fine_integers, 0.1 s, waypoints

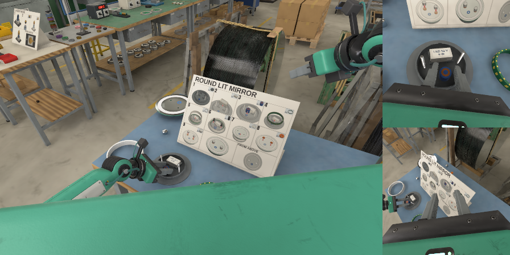R 582 -378 422, 76 20 -62, 25 -97 0, 36. L 654 5 31, 43 -69 -59, -85 -53 0, 34. Base. Camera 83 -36 686, 77 -8 -63, -12 -99 -2
58224,-37777,42216,-27141,-3497,-13041,3570,65357,470,3112,21557,-11990,10937,3428,0,0,0

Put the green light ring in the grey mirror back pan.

58209,-37789,42216,-27211,-3556,-12965,3570,65323,363,8302,21551,-11989,10913,3428,-47,-4,-2
